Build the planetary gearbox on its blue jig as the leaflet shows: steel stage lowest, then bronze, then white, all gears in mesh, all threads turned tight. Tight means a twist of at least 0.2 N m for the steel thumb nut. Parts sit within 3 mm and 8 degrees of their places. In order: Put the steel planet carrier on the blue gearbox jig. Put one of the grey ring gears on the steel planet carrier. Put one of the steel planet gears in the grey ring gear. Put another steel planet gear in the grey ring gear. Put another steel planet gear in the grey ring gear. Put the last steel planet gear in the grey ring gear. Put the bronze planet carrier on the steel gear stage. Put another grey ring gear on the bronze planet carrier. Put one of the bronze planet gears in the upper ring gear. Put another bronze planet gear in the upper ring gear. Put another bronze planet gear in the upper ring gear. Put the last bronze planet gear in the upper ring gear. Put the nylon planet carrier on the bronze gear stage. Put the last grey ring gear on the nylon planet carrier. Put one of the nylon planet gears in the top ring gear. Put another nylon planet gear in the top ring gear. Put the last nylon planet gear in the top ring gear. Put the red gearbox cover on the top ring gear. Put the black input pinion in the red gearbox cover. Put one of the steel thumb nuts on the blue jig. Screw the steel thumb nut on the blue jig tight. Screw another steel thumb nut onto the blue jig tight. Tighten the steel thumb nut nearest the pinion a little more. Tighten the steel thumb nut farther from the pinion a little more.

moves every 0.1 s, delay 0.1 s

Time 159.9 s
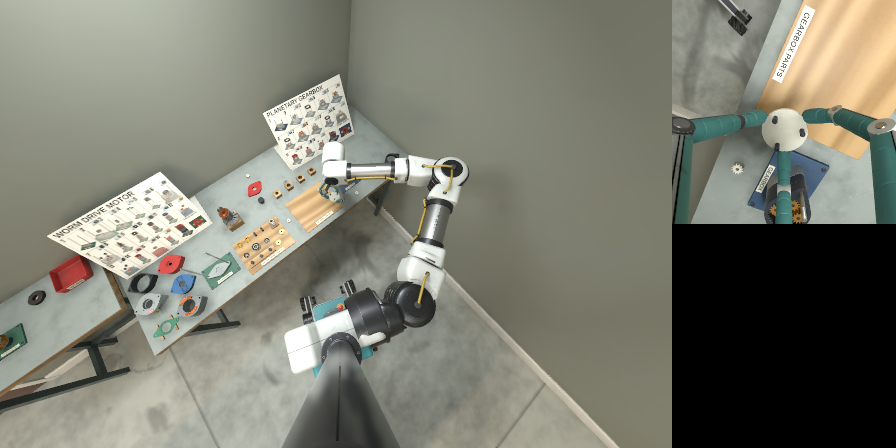C569 R498734372500600499443500582044t500473699i524514700m474515700e583648338

R525477557501497499500e496495501
R524481555501497500500e492495503
R522487550
R517496540
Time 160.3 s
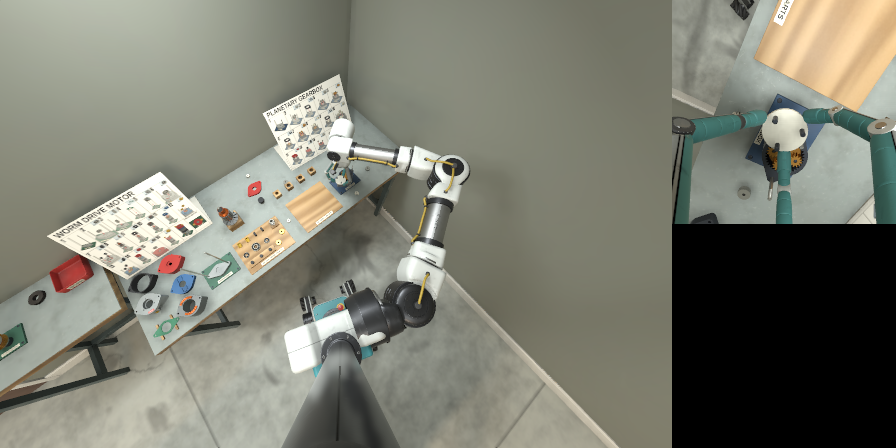C570 R506727390500600499441501581044t500473699i524515700m474515700e581646339

R513505530501499500500
R507515517
R504523508
R501524502
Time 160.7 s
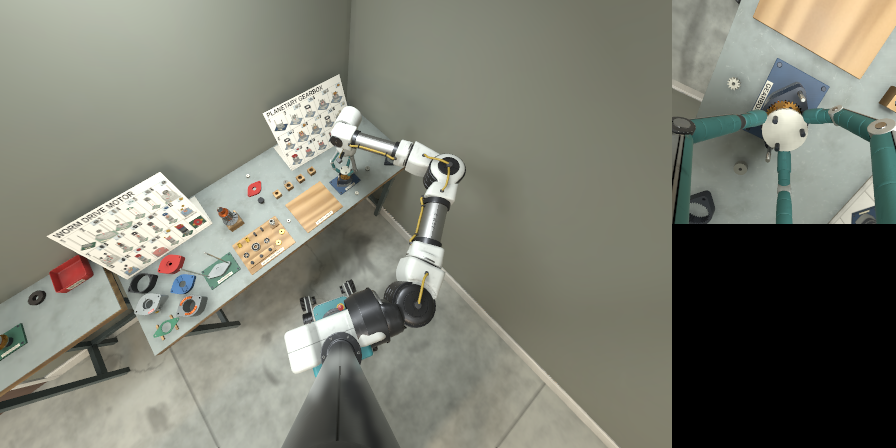C570 R511728401500600499440501580044t500473699i524515700m474515700e579647339

R500521500
R499513499
hold
hold
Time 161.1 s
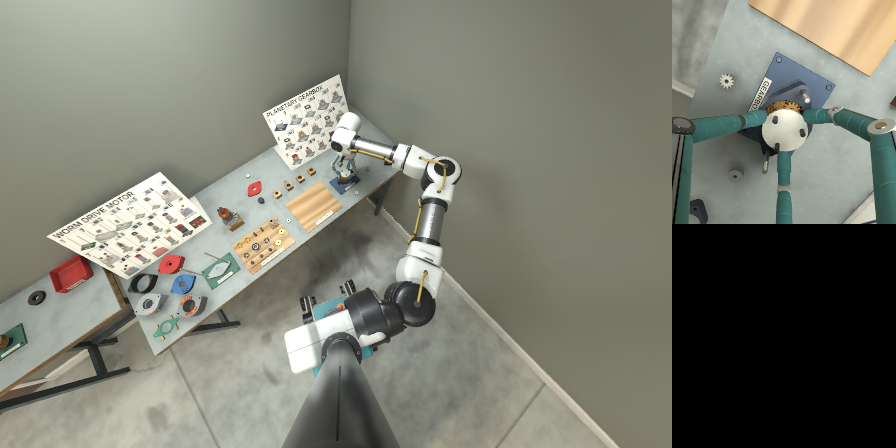C570 R511735402500600500440500580044t500473699i524515700m474515700e578650340

hold
hold
R500500498501499499500
R500501498
R500503498
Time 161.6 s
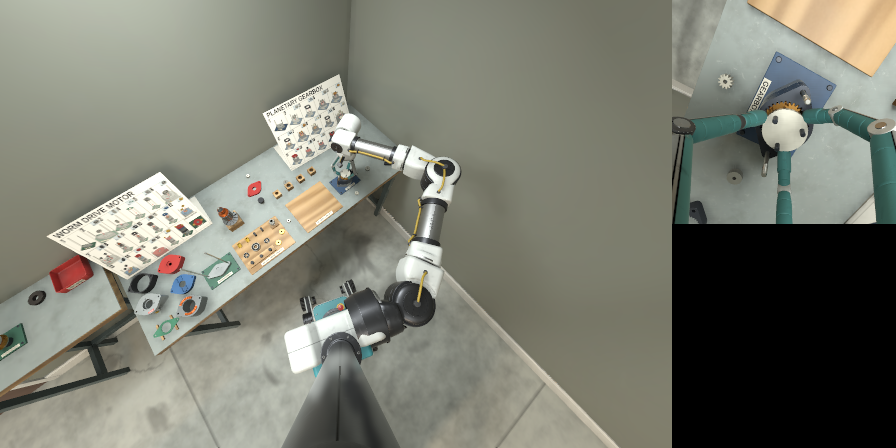C570 R511736402500600500440500580044t500473699i524515700m474515700e578650340

R499503498
R499503498
R499503498501500500500
R499501499501501500500
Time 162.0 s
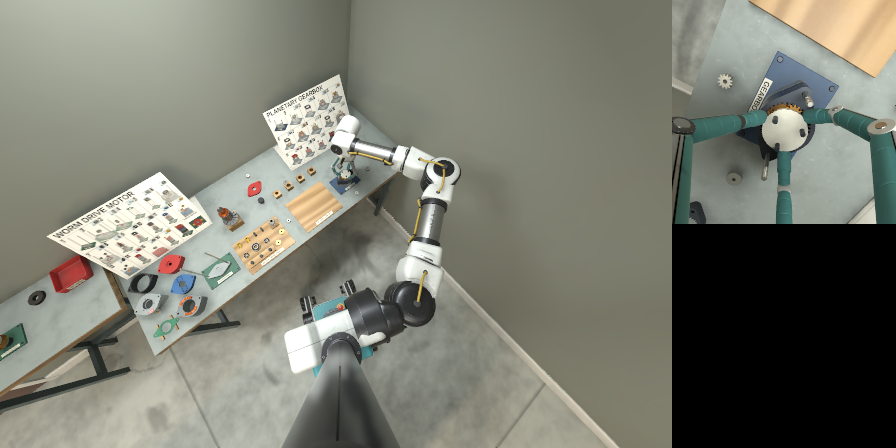C570 R511738402501600500439500579044t500473699i524515700m474515700e578651340

R500500499501502500500t500504499i491497498m510496497
R500500499500502500500t500502499i497499499m503499499
Rt500499500i501500500m499500500
Rt500499500i501501500m499501500
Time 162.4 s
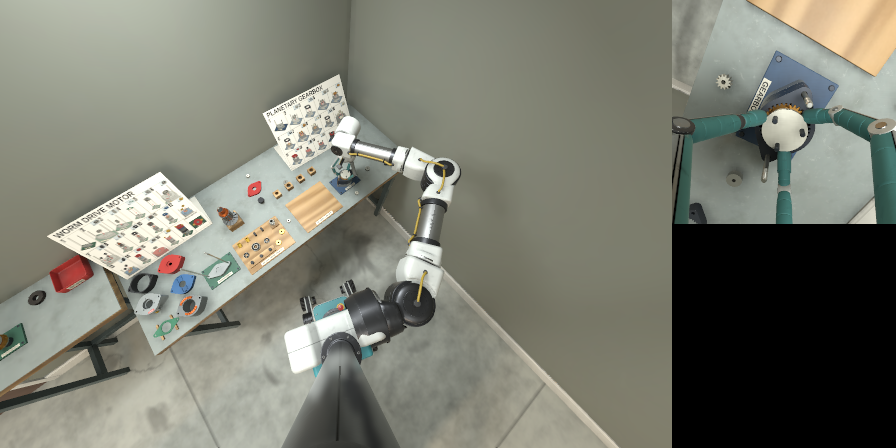C570 R511738402500600501440499580044t500473699i524515699m474515700e579651340

Rt500498500i502501500m498501500
Rt500498500i503502500m497501500
Rt500495500i505503500m495503500
Ri506503500m494503500
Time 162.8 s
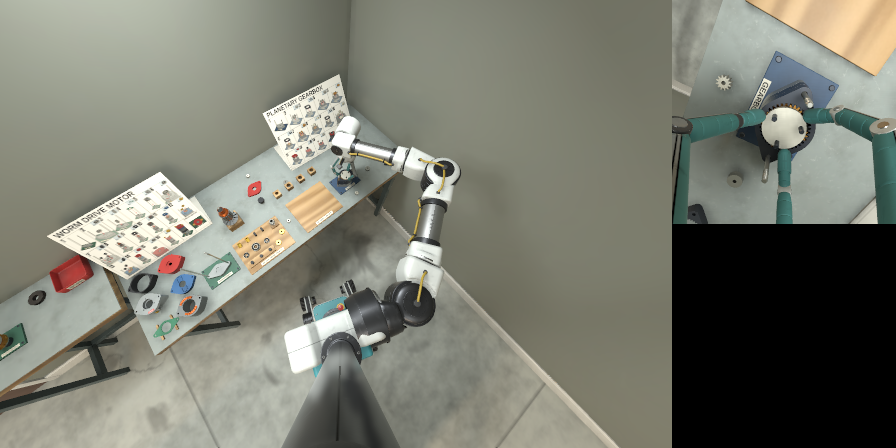C570 R511738402500600501441500580047t500471699i525515699m474516699e579651340

Rt500496500i507503501
Rm496501500
Ri505502501
Rm501499500
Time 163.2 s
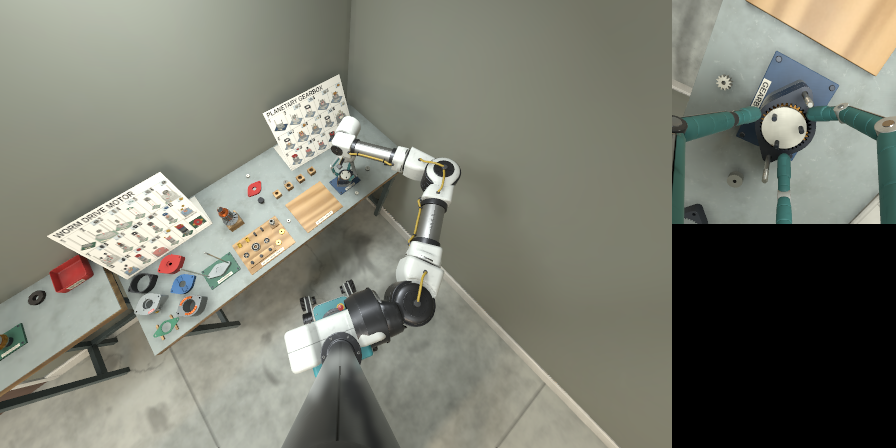C570 R511738402500600501441500580057t500466699i529517699m468518699e579651340

Rm503499500
Ri503501501
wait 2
R500491500
R502483500i502500501
